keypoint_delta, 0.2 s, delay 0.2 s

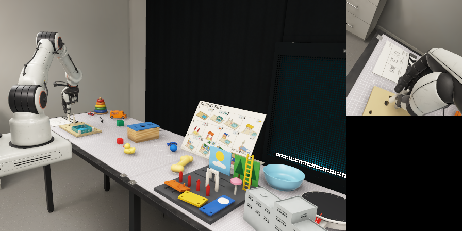R -700 466 1856, 1 100 0, -55 0 84, 3, tips 22 54 176, 34 77 178, 9 81 177, -14 60 83, -31 58 75. Base. Camera 587, 1 25 97, 100 -3 0

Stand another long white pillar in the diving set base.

R501528501496500507501499499t501504499i500498499m500498499r500500500l501500500 B500500500
